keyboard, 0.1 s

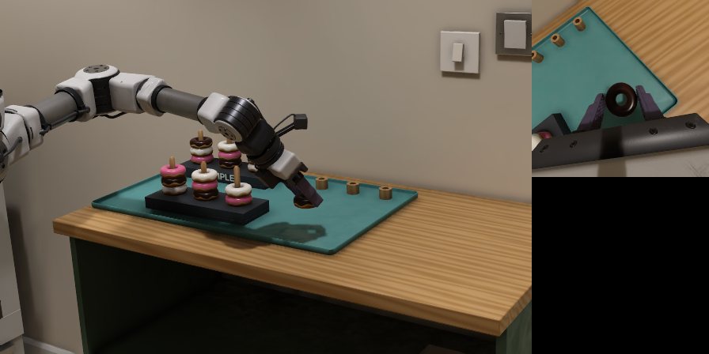R 54 540 1622, 55 78 31, 49 0 -87, 51. Camera 624, -1 29 96, 100 5 0

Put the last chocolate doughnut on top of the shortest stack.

> a17 r8 w16 q2 x2
